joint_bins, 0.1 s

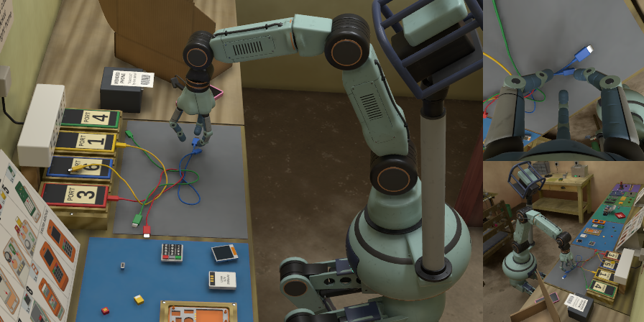R joints 11 8 88 3 69 159, 495 -85 58, 1 1 -100, -99 -15 -1, 38, tips 0 -27 147, 24 13 146, -24 14 147. Torso joints 20. Base. Camera 556 1529 1227, -9 -79 -61, -99 5 9

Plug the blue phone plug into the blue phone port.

129 129 129 128 127 129 68 128 128 128 128 128 128 128 128 128 128 128 128 128
